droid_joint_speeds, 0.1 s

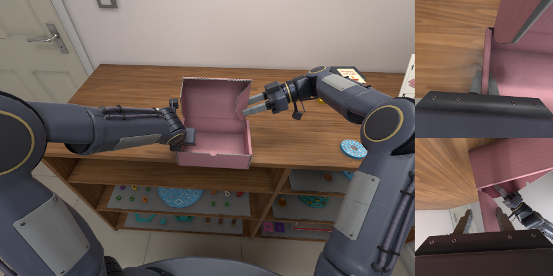R joints 1 42 -4 65 47 85 84, 574 -86 127, -6 90 -43, -98 2 17, 50. L joints -35 22 -18 114 -48 28 54, 499 122 26, 52 0 -85, 0 -100 0, 9. Torso joints 417. Base. Camera 50 5 549, 67 5 -74, 7 -100 0

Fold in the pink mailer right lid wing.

[0.31, -0.07, -0.05, -0.13, -0.09, 0.36, -0.22, 0.54, 0.03, -0.05, 0.06, -0.06, 0.09, 0.10, -0.12, 1.00, 0.001, 0.000, 0.000, 0.00]
